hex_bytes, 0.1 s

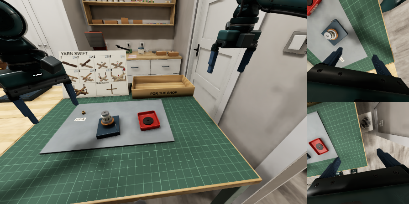R 268 122 412, 0 100 1, 100 0 10, 110. L -279 192 258, 1 100 0, -57 1 -82, 90. Base. Camera 381, 0 54 84, 100 0 0

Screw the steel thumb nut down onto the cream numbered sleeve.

done
